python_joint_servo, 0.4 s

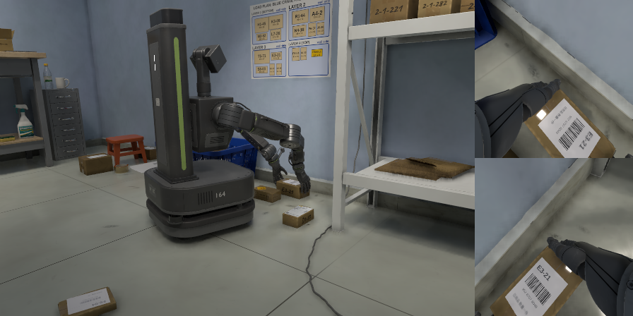R joints 71 9 -112 55 -104 34 -46, 618 15 86, 12 77 -63, 45 -61 -65, 23, tips 55 76 72, 27 110 91, 5 115 98, -17 110 93, -39 94 80. L joints 78 23 -123 75 -125 36 -2, 604 94 87, 41 -66 -63, -18 -73 66, 23, tips 55 -76 72, 27 -109 92, 5 -115 98, -18 -111 93, -39 -94 79. Torso joints 57. Base. Camera -638 -1471 673, 49 84 -22, 86 -51 -3
right.servo_j([1.245, 0.165, -1.961, 0.958, -1.822, 0.593, -0.806])
right.gripper.move(0.023)
right.move_thumb(0.055, 0.076, 0.072)
right.move_index(0.027, 0.110, 0.091)
right.move_middle(0.005, 0.115, 0.098)
right.move_ring(-0.017, 0.110, 0.093)
right.move_little(-0.039, 0.094, 0.080)
left.servo_j([1.364, 0.403, -2.147, 1.312, -2.178, 0.627, -0.037])
left.gripper.move(0.023)
left.move_thumb(0.055, -0.076, 0.072)
left.move_index(0.027, -0.109, 0.092)
left.move_middle(0.005, -0.115, 0.098)
left.move_ring(-0.018, -0.111, 0.093)
left.move_little(-0.039, -0.094, 0.079)
torso.move(0.057)
base.move(0.000, 0.000, 0.000)

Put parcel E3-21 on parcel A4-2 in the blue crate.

right.servo_j([1.244, 0.152, -1.963, 0.955, -1.831, 0.597, -0.788])
right.gripper.move(0.003)
right.move_thumb(0.052, 0.078, 0.071)
right.move_index(0.026, 0.100, 0.097)
right.move_middle(0.005, 0.103, 0.105)
right.move_ring(-0.016, 0.101, 0.099)
right.move_little(-0.037, 0.087, 0.084)
left.servo_j([1.359, 0.387, -2.142, 1.300, -2.175, 0.634, -0.035])
left.gripper.move(0.002)
left.move_thumb(0.051, -0.078, 0.070)
left.move_index(0.026, -0.100, 0.097)
left.move_middle(0.005, -0.103, 0.105)
left.move_ring(-0.016, -0.102, 0.097)
left.move_little(-0.037, -0.086, 0.085)
